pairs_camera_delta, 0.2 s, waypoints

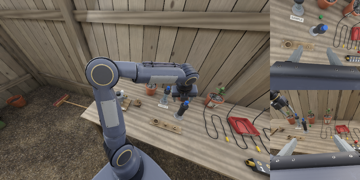R 433 292 192, 15 -37 92, 99 10 -12, 110. L 278 58 533, 33 54 77, 93 -3 -38, 70. Base. Head 46 43. Camera 696, 0 -73 -68

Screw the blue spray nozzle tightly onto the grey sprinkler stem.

R: position x=+1 y=+0 z=+0 | L: position x=-2 y=-1 z=+1 rotation rx=-0.1 ry=+0.4 rz=+0.8 | base forward=+0 left=+0 turn_left=+0.0
